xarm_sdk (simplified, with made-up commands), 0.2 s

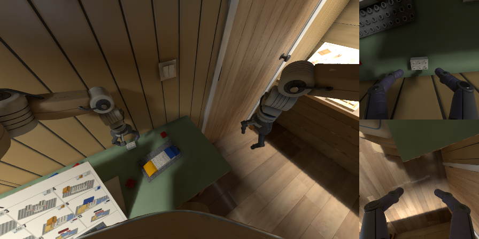R 400 -317 152, 0 0 -100, 99 15 0, 66, tips 0 -42 146, 0 41 146. L 444 275 62, 11 6 -99, -45 89 0, 68, tips 0 42 146, 0 -42 147. Base. Head 0 48. Camera 98 0 624, 67 0 -75, 0 -100 0
right.set_servo_cartesian([399.7, -317.4, 151.8, -179.8, 0.1, 98.5])
right.set_gripper_position(444)
right.move_thumb(0.0, -41.6, 145.7)
right.move_index(0.0, 40.8, 146.2)
left.set_servo_cartesian([443.5, 275.2, 61.6, -179.9, 7.3, -153.5])
left.set_gripper_position(458)
left.move_thumb(0.0, 42.5, 146.0)
left.move_index(0.0, -42.0, 146.5)
base.move(0.0, 0.0, 0.0)
head.move(-0.1, 47.9)

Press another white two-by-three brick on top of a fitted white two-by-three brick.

right.set_servo_cartesian([399.6, -317.8, 151.7, -179.8, 0.1, 98.5])
right.set_gripper_position(443)
right.move_thumb(0.0, -41.8, 145.7)
right.move_index(0.0, 41.2, 146.2)
left.set_servo_cartesian([444.1, 277.4, 59.1, -179.9, 8.1, -152.4])
left.set_gripper_position(460)
left.move_thumb(0.0, 42.2, 145.9)
left.move_index(0.0, -42.8, 146.6)
base.move(0.0, 0.1, 0.0)
head.move(-0.1, 48.1)
